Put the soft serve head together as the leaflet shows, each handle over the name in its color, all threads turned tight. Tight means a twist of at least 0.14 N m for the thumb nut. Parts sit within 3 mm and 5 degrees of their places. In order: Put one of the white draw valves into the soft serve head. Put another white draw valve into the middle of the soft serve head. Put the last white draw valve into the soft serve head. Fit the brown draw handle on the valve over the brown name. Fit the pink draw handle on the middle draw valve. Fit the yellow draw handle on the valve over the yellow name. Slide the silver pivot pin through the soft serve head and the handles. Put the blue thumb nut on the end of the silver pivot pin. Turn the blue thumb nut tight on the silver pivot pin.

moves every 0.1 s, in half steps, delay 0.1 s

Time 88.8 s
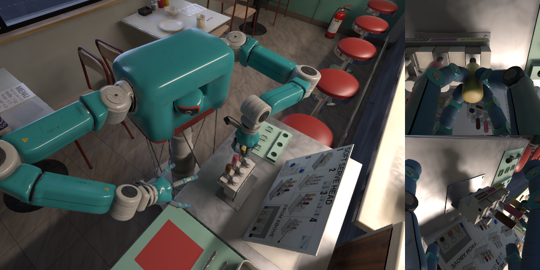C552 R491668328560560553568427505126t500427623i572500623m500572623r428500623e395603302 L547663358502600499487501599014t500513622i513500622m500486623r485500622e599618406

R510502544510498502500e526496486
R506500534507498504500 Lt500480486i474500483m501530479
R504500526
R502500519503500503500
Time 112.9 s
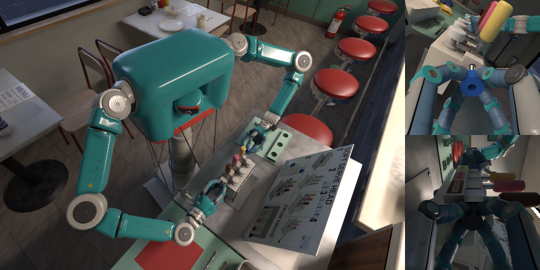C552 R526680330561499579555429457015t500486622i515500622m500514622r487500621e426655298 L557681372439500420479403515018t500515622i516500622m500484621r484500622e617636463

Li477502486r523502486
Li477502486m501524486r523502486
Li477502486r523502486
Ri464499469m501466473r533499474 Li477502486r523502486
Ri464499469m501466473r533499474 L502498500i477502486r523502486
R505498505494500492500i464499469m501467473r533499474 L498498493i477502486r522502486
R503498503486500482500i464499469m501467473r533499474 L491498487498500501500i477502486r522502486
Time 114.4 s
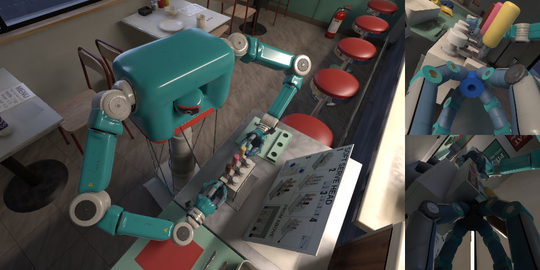C552 R525680330561499579489401508015t500486621i515500622m500514622r487500621e424663304 L554681367440500420479403516018t500515621i516500621m500484621r485500621e616639460

R506500510487500485500i464499469m502466474r533499474 Li475502484r524502486
Ri464499470m502466474r533499475 Li475502484m501526484r524502485
Ri464499470m502466474r533499475 Li475502484m501526484r524502485
Ri464499470m502466474r533499475 Li475502484m501526484r524502485
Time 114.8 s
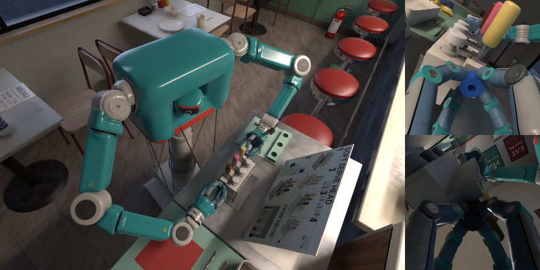C552 R525680330562499579479403516015t500486621i515500622m500514622r487500621e423664304 L554681367440500420479403516018t500515621i516500621m500484621r485500621e616639460

R506500510502498500500i464499470m502466474r533499475 L492496492499500498500i475502484m501526484r524502486
R506500510511498513500i464499469m502466473r533499474 L492496492487500485500i475502484m501526484r524502486
R506498510525500533500i464499469m502466474r533499475 L492496492472502464500i474502484m501526484r524503486
R506498510542500556500i464499470m502466474r533499475 L490496491451500439500i474502484m501526484r524503486
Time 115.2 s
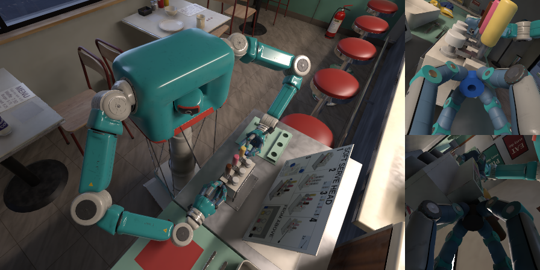C552 R525680330562499579490401507015t500486621i515500622m500514622r487500621e424663303 L554681367440500420467409525018t500515621i516500621m500484621r485500621e616640461

R506500508558500574500i464499470m502466474r533499475e510480486 L490496491436500416500i474502484m501526484r524503486
R506500508566500584500i464499469m502466474r533499474 L492496492428500406500i474500483r525500483
R506498510567498587500i464499469m502466474r533499475 L492496490427500404500
R508498508567498587500i464499469m502466474r533499475 L492498490425498403500
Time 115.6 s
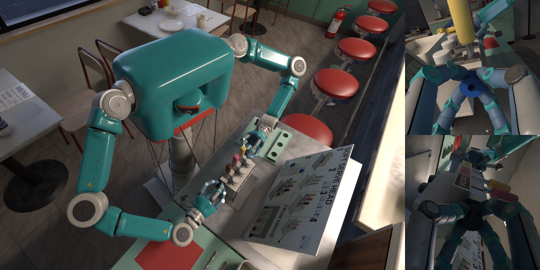C552 R525680329562499579545418465015t500486621i515500622m500514622r487500621e425656299 L554681367439500420425467557018t500515621i516500621m500484621r485500621e614646466

R508498508567498587500i464499469m502467474r533499475 L494498492425498403500
R508498508567500587500i464499469m502467474r532499475 L494498492427500406500t500481488i473500482m500527482r526500484
R508498508567500587500i464499469m502467474r532498475 L496498491427500404500
R508498508567500587500i464499469m502467474r532498475 L497498489425498403500i472500481
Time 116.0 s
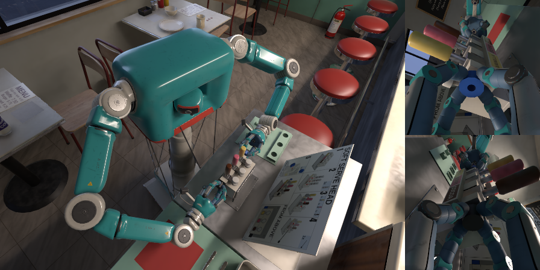C552 R525680330561500579578483439015t500486621i515500622m500514621r487500621e427649295 L553681367439500421432552552018t500515621i516500621m500484621r485500620e611653471

R508498508566498584500i464499469m502467474r532498475e529462482 L497498489427498406500m500528482r526500483
R505498503558500574500i464499468m502467474r533498474e536450480 L499496496436498418500
R504498501547500561500i464499469m502467475r533498475e537446482 L502494499448498434500
R502498500540500553500i464499469m502467475r533498475e545442484 L501494496455500441500
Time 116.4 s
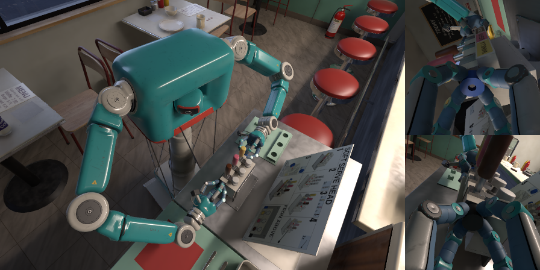C552 R526680331561499579570549447015t500486621i515500622m500514622r487500622e434639292 L553682366440500420478596516018t500515621i516500621m500484621r484500621e607659474

R502498499531500541500i464499468m502467474r533498474e544448488 L501494496466500454500
R502498499516500520500i464499468m502467474r533498474 L500494498483498477500i473500482m500527482
Ri464499468m502467474r533498474
Ri464499468m502467474r533498474
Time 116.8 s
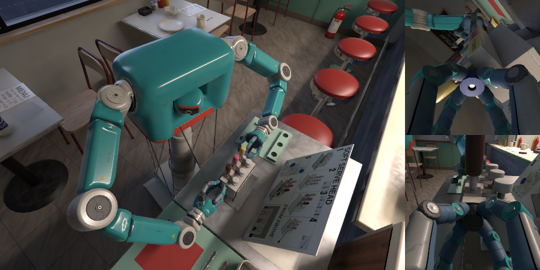C552 R526680331560499580559567456015t500486621i515500622m500514622r487500622e439633290 L553682366440500420499600501018t500515621i516500621m500484621r484500621e606661475

Ri464499468m502467474r533498474
Rt500514492i479499487m501481489r519499489 Lt500490495i485500493m500515493r514500493
Rt500501500i499500500m500499500r501500500e511490499 L501494496500500502500t500499500i499500500m500501500r501500500
R502498499494502492500t500499500i501500500m500501500r499500500 L501494496506500510500t500502500i501500500m500499500r499500500
R504498501482500479500t500498500i502500500m500503500r498500500e506496499 L499496496518500525500t500502500i502500500m500498500r497500500
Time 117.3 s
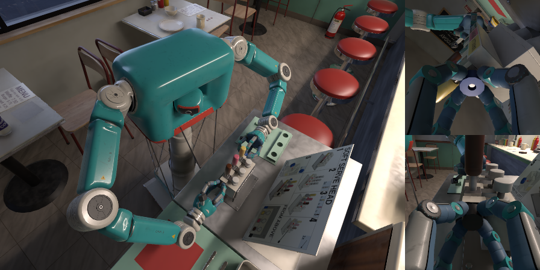C552 R526680331561499579560565454018t500484622i516500622m500515622r485500622e440631290 L553682366440500420496600503021t500517622i518500622m500483622r483500622e606660474

R502498500467500457500t500497499i503500499m500503499r497500499 L499496498536502548500t500503499i503500499m500497499r496500499
R502498500450500434500t500492500i508500500m500509500r491500500 L500496500555502576500t500503500m500496500r496500500
R498498500440500419500t500488500i511500501m500511501r487500500 L500496502568502591500i502500499
R496496499435500414500t500489501m500510501r489500501 L498498501573502594500t500502500
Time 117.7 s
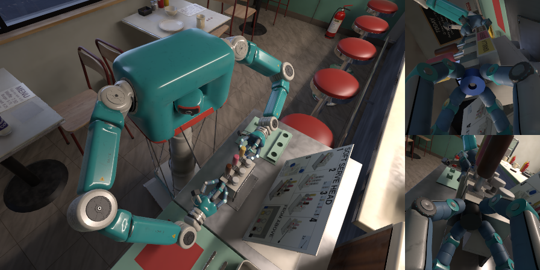C552 R526680331561499580579516440032t500476622i522500622m500522622r478500622e437635291 L553681366439499420451579537028t500521622i521500621m500479622r480500621e609656471

R498498500433502413500t500495501 L498498501573502594500i501500500
R498498500433500413500r498500501 L500498502573500596500
R498496501435500414500 L500498502573500596500t500501500i502500501m500498500r498500501
R498496501435500414500 L498498501572502594500t500502501m500498501r497500501
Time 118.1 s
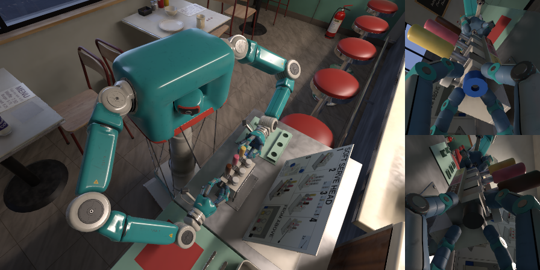C552 R526680330561499579563440451044t500471623i528500623m500528623r471500623e432641292 L553681366440500420420501560030t500522622i522500621m500478622r479500621e612650467

R498498501435500414500 L498498501572502594500i502500501m500498501
R498498500435500414500m500501501 L500498502573502594500i502500501m500498501
R498498500433500413500 L500498502573500596500t500501501r498500501
R500498502433500413500 L500498500573500596500i502500501
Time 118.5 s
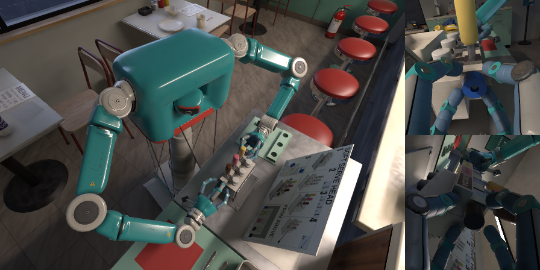C552 R526680330561499579509401492044t500471623i528500623m500529623r472500623e428649295 L553681366440500420449423539034t500524623i524500623m500476623r477500622e615642461

R500498502448500434500 L498498501556502574500t500501500m500499500
R500498502475500467500 L500496502528502536500t500501500
Lr499500500
Lm500499500
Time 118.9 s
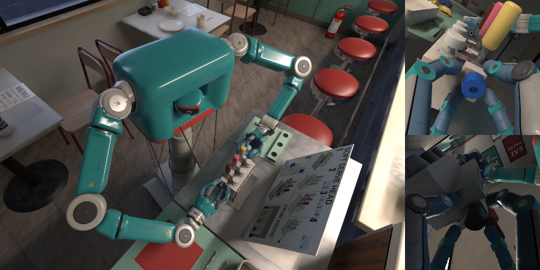C552 R526680330561499579478404516045t500471623i528500623m500529624r472500623e427652297 L553681366439500421480403516036t500525623i525500623m500476623r476500623e616639458

L498498500
Rt500509500i492500500m500491500r509500500 L498498500t500491500i492500500m500508500r508500500
Rt500512500i489500500m500487500r512500500 Lt500496499i495500499m500504499r505500499
Rt500512500i488500500m500487500r513500500 L500498502499500498500t500487494i481500491m500518492r518500492
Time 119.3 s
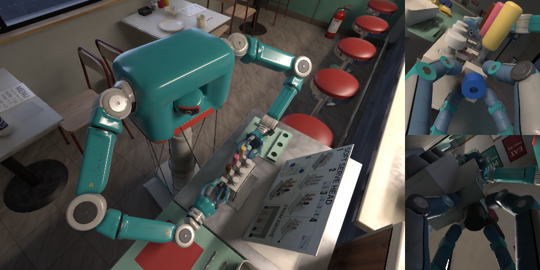C552 R526680330561499579479404515033t500477623i523500623m500524624r477500624e427652297 L553681366439500421479403516027t500520623i521500623m500479623r479500623e616639458

R500496502501500502500i493500500m500493499r507500499 Lt500478487i468500480m500531481r531500480
R500496502508500510500t500509496i488500495m500487494r513500494 L500496502492498490500t500473482i464500472m500536472r537500472
R500498502516500520500t500516490i476500485m500475484r524500485 L500498502481498477500t500476485i468500475m500533475r535500474
R500498500531500541500t500519487i472500480m500470479r528500480 L500498502464500454500t500479487i471500479m500530479r532500478
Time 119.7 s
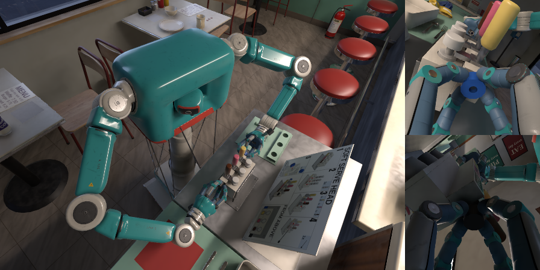C552 R526680330561499579486401509017t500486622i516500622m500516623r486500622e427651296 L553681366440500420471407522017t500515620i514500620m500484620r483500621e616640459

R498498500550500566500t500517489i474500482m500472481r526500482 L501498502444500426500t500477485i468500476m500533476r534500475
R499498498562500581500i474500482m500472480r526500482 L501496502431498411500t500480487i471500479m500530479r531500477
R499498498565500586500t500519487i470500478m500469477r529500478 L501498502427498404500t500477484i468500475m500533475r534500473
R499498498565500588500t500522485i467500475m500466473r532500475 L501498502425498403500
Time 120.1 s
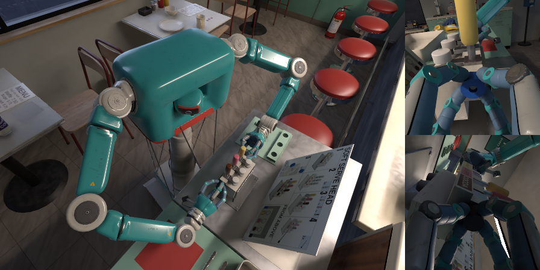C552 R526680331561499580539413469015t500487621i515500622m500515622r487500621e430646294 L553681366440500420428457555018t500515621i514500620m500484621r483500621e614646464

R499498496567502589500t500523483i466500472m500465471r533500472 L502498500425498403500t500477485
R499498496567502587500 L502498500427498404500
R499498496565500586500i466500473r533500473 L502498500427498404500
R499498496567500587500 L504496501425498403500
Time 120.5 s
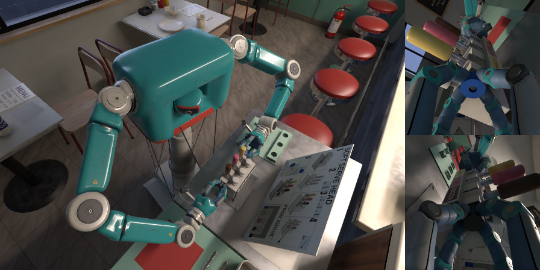C552 R525680331561499580577475441015t500487621i515500621m500515622r487500621e434639292 L552681366439499420428543554017t500515621i514500620m500484621r483500621e611653469

R499498496567502587500 L504496501426498401500
R499498494567500589500 L504496499426498401500
R501498494567500589500e531460493 L504496499425498403500
R501500494551500568500e536460495 L506496499442498426500
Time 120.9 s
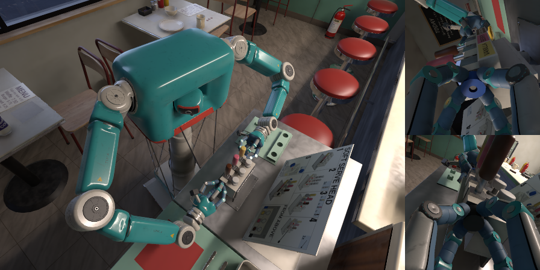C552 R525680331561499579568553449015t500487621i515500621m500515622r487500621e439632290 L552681366439500421482597514017t500515621i515500620m500484621r484500621e607659473

R501500494525500533500 L506496499470498462500
R499500494506502510500
hold
hold
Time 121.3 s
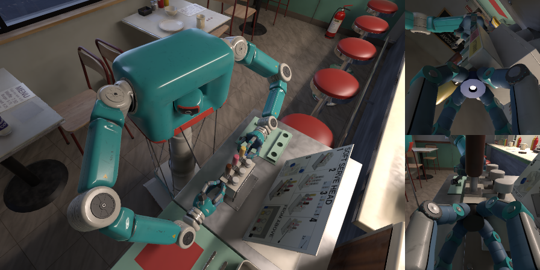C552 R525680331561499579558568456015t500487621i515500621m500515622r487500621e442629290 L552682366439500420499600501017t500515621i515500620m500484621r484500621e606661474

Lt500487493i482500489m500519489r519500489
R501500494497500497500e508494500 L506496501503500505500t500500499i499500500m500501500r501500500
R501500494487500485500e508494500 L506496501512500517500t500502500i501500500m500499500r499500500
R499500494475500469500 L504496499527500533500t500502500i502500500m500498500r498500500
R499500494456502444500 L502496499547500561500t500503499i502500499m500497499r497500499
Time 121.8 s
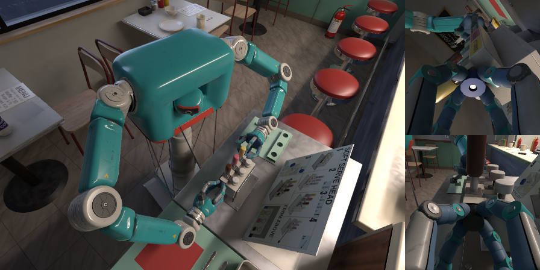C552 R525680331561499580563561452015t500487621i515500621m500515622r487500621e442629290 L553681366439500420490599507022t500518621i517500622m500483622r482500622e607659473

R501498494441502424500 L500496500564502584500t500502500i501500499
R501498496435500414500 L500496500572502594500
R501498496433500413500 L500498500573500596500m500499500
R503498497431502411500 L500498502573500596500
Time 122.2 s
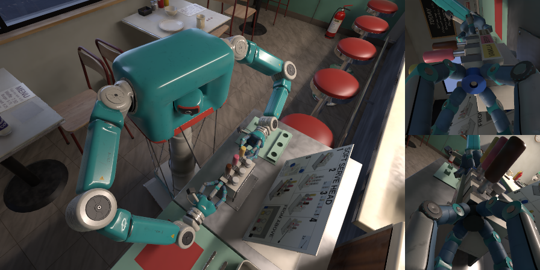C552 R525680331560499580580498439015t500487621i515500621m500515622r487500621e437634290 L553681366439500420438563547027t500521621i519500621m500480621r480500621e611653470

R502498499431502411500 L500498502571502596500
R502498499431500411500 L500498500573502596500t500499499
R502498499431500411500 L500498500573502596500
R502498499431500411500 L500498502573502594500
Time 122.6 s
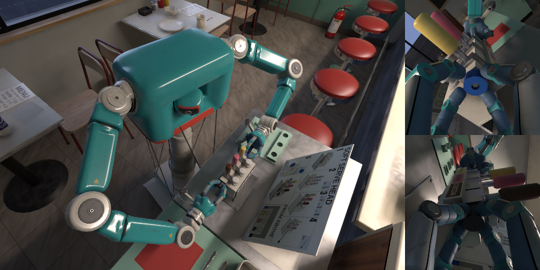C552 R525680330561499579553426459015t500487621i515500621m500515622r487500621e432641292 L553681366439500420422479559027t500521621i519500621m500480621r479500621e614646464

R500496500431500411500 L500498502573502594500
R500498500431502411500 L500498500573500596500
R502498500438502419500t500522484m500465471r533500472 L498498500569500589500
R500498500459500449500 L498498501544500556500
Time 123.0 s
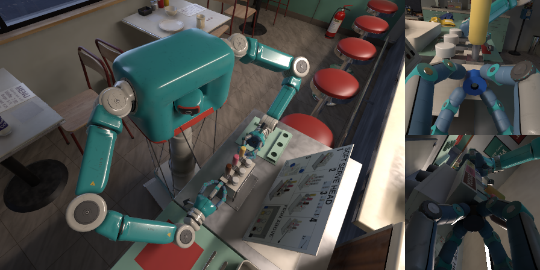C552 R525680330561499579494400504015t500487621i515500621m500515622r487500621e428648295 L553681366440499420464411528026t500520621i519500621m500480621r479500621e616640458

R500498500484500480500 L500498502516500520500
Rt500520487i469500477m500467475r531500476
Rt500521486i468500475m500466473r532500474
Rt500522485i467500473m500465471r533500472 Lt500501502i501500502m500499502r500500502
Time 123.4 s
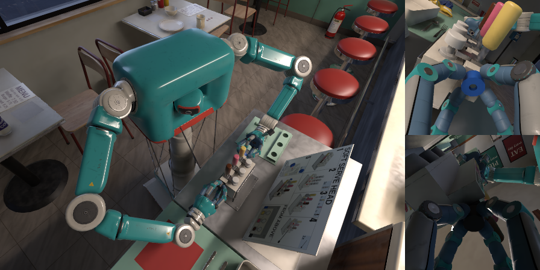C552 R525680330561499579478404516015t500487621i515500621m500515622r487500621e428649295 L553681366440500420479403516027t500520621i519500621m500480621r479500621e616639458

R500498502501500502500t500520487i469501477m500467475r531501476 Lt500495502i500500502m500505502r507500502
Rt500522485i467501473m500465471r533501472 Lm500501502
L498498500499500498500t500498501i497500501m500503501r504500501
R501498502503500505500t500520487i469501477m500467475r531501476 L498496500495500495500t500502501i496500501m500499500r499500500
R501498502511500515500t500522485i467501474m500465471r533501472 L498496500487500485500t500502500i496500500r498500499
